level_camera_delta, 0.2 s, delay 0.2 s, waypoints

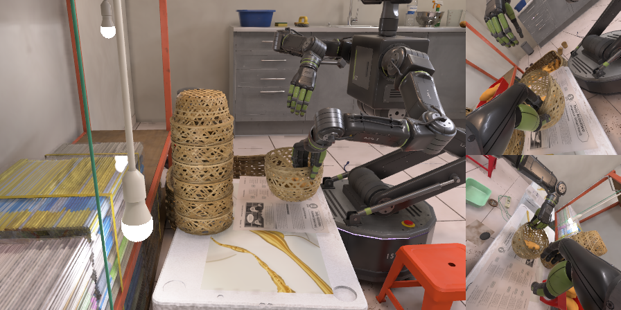R 231 292 1251, -19 98 1, -24 -3 -97, 53, tips 15 12 125, 21 81 125, 5 80 125, -12 82 122, -27 83 109. L 228 421 1013, -1 99 12, 16 12 -98, 0, tips 15 -39 125, 21 -54 126, 4 -51 123, -13 -47 121, -27 -52 109. Camera 987, 0 34 94, 100 0 0

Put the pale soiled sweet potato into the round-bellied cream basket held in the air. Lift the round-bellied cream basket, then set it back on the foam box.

R508484517501509499501t500500500i500500500m500500500r500500500l500501500 L488536421499487500501t497463480i498526487m500506497r501504498l500502500
